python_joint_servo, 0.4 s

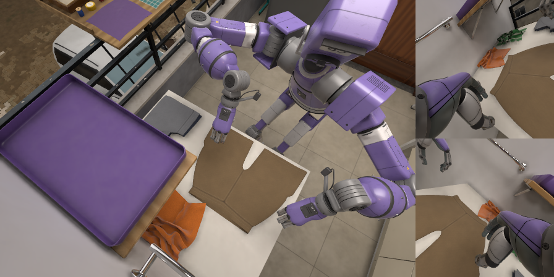R joints 135 45 -91 130 70 -72 62, 455 -48 979, 1 -2 -100, 88 47 0, 43, tips 15 17 124, 21 75 126, 4 76 125, -12 75 122. L joints 55 72 -3 124 74 -81 17, 464 314 963, 1 3 -100, -95 31 0, 44, tips 15 -17 124, 21 -75 126, 4 -76 125, -12 -75 122. Torso joints 348. Base. Camera 716 198 1739, -24 -32 -92, -79 62 -1
right.servo_j([2.361, 0.782, -1.592, 2.272, 1.214, -1.254, 1.080])
right.gripper.move(0.043)
right.move_thumb(0.015, 0.017, 0.124)
right.move_index(0.021, 0.075, 0.126)
right.move_middle(0.004, 0.076, 0.125)
right.move_ring(-0.012, 0.075, 0.122)
left.servo_j([0.953, 1.262, -0.052, 2.163, 1.298, -1.418, 0.294])
left.gripper.move(0.044)
left.move_thumb(0.015, -0.017, 0.124)
left.move_index(0.021, -0.075, 0.126)
left.move_middle(0.004, -0.076, 0.125)
left.move_ring(-0.012, -0.075, 0.122)
torso.move(0.348)
base.move(0.000, 0.000, 0.000)

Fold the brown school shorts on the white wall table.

right.servo_j([2.293, 0.957, -1.601, 2.312, 1.291, -1.071, 0.699])
right.gripper.move(0.036)
right.move_thumb(0.015, 0.021, 0.124)
right.move_index(0.021, 0.072, 0.125)
right.move_middle(0.004, 0.073, 0.125)
right.move_ring(-0.012, 0.073, 0.122)
left.servo_j([1.270, 1.005, -0.360, 2.065, 1.175, -1.507, 0.197])
left.gripper.move(0.036)
left.move_thumb(0.015, -0.021, 0.124)
left.move_index(0.021, -0.072, 0.125)
left.move_middle(0.004, -0.073, 0.125)
left.move_ring(-0.012, -0.073, 0.122)
